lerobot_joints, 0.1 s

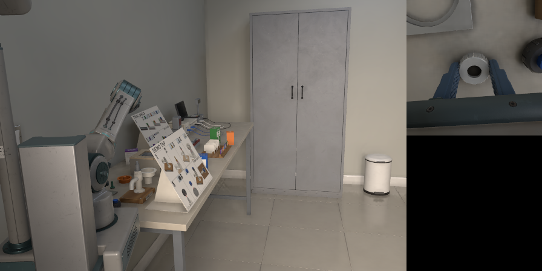R joints 17 57 42 106 123 -42 81, 540 121 16, -1 0 -100, -38 -93 0, 41. Torso joints 606. Base. Camera -1037 -361 654, 97 1 -22, 0 -100 -4
{"j1.pos": 16.9, "j2.pos": 57.2, "j3.pos": 41.7, "j4.pos": 105.7, "j5.pos": 122.8, "j6.pos": -41.6, "j7.pos": 80.8, "grip.pos": 37, "t1.pos": 606.2, "forward.pos": 0.0, "left.pos": 0.0, "turn_left.pos": 0.0}

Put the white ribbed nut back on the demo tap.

{"j1.pos": 18.3, "j2.pos": 56.0, "j3.pos": 43.9, "j4.pos": 106.1, "j5.pos": 123.4, "j6.pos": -43.5, "j7.pos": 75.9, "grip.pos": 27, "t1.pos": 606.2, "forward.pos": 0.0, "left.pos": 0.0, "turn_left.pos": 0.0}
